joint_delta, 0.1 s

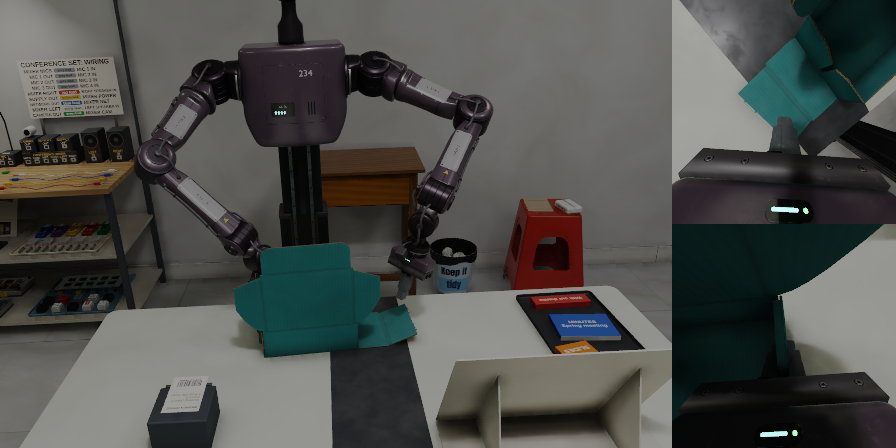R joints 56 30 -118 86 -17 -45 125, 443 -114 24, 46 2 -89, 3 -100 0, 9. L joints 51 60 -88 94 -51 -7 72, 400 250 100, 0 -26 -96, -69 -70 19, 0. Torso joints 876. Base. Camera 1690 23 846, -92 4 -38, 7 100 -4

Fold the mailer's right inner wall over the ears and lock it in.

R500499497499506498498491 L445543526444581590571501 B500500500
